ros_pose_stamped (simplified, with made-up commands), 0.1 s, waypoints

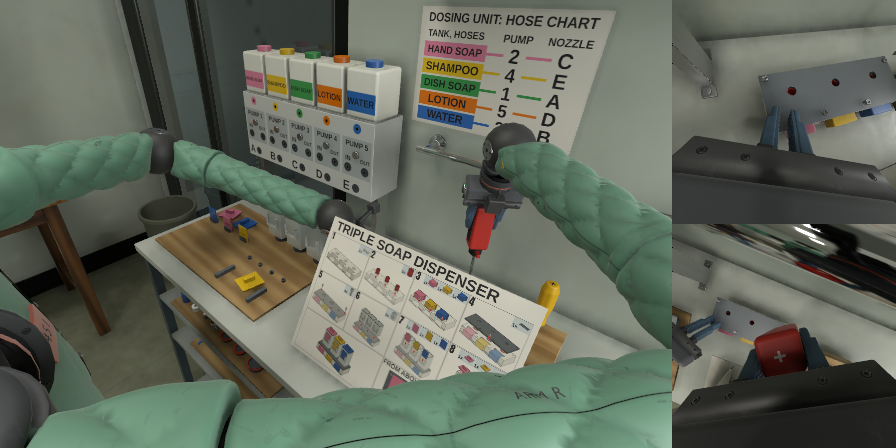R 913 -195 231, 27 19 -95, 57 -82 0, 43. L 845 14 59, 59 -27 -76, -41 -91 0, 13. Base. Camera 163 -458 669, 62 58 -52, 68 -73 0
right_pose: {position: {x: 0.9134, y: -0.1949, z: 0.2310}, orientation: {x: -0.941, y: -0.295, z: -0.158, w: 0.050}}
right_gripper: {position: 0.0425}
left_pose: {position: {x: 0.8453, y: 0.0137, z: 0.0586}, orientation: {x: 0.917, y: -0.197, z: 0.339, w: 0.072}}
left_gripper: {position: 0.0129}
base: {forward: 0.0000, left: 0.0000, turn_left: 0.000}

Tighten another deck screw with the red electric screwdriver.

right_pose: {position: {x: 0.9063, y: -0.1879, z: 0.2418}, orientation: {x: -0.947, y: -0.274, z: -0.159, w: 0.046}}
right_gripper: {position: 0.0314}
left_pose: {position: {x: 0.8455, y: 0.0136, z: 0.0507}, orientation: {x: 0.921, y: -0.191, z: 0.333, w: 0.071}}
